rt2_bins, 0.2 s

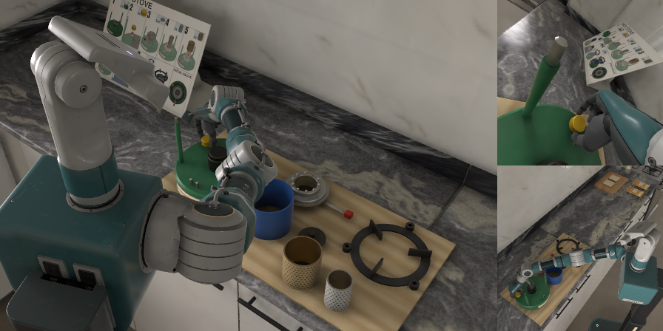R 723 79 88, 0 0 -100, 71 71 0, 21, tips 10 21 124, 19 71 125, 7 45 69, -10 42 62, -21 41 56. Base. Camera -463 -373 1150, 71 20 -68, 26 -96 0

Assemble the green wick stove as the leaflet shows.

0 128 128 128 128 128 128 228 122 133 128 135 123 128 128 128 128 128 128 128 128 128 128 128 128 128
